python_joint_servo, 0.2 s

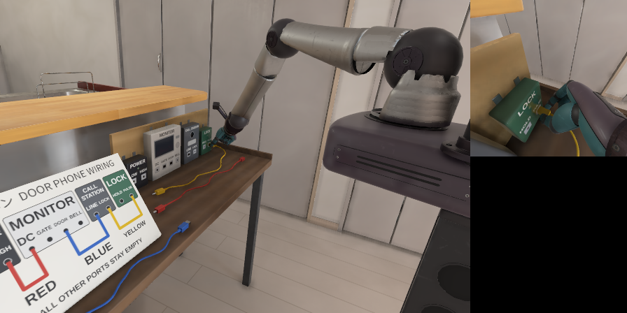R joints 13 84 -6 57 32 -12 33, 780 -205 743, 55 25 -79, 41 -91 -1, 3, tips 17 34 124, 16 59 126, 7 45 63, -10 43 56, -22 42 51. Torso joints 718. Camera -33 601 1127, 60 -71 -36, -74 -67 7
arm.servo_j([0.229, 1.463, -0.102, 0.999, 0.563, -0.210, 0.584])
arm.gripper.move(0.003)
arm.move_thumb(0.017, 0.034, 0.124)
arm.move_index(0.016, 0.059, 0.126)
arm.move_middle(0.007, 0.045, 0.063)
arm.move_ring(-0.010, 0.043, 0.056)
arm.move_little(-0.022, 0.042, 0.051)
torso.move(0.718)

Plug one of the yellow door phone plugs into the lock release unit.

arm.servo_j([0.230, 1.462, -0.101, 0.999, 0.561, -0.209, 0.584])
arm.gripper.move(0.000)
arm.move_thumb(0.017, 0.035, 0.124)
arm.move_index(0.017, 0.059, 0.126)
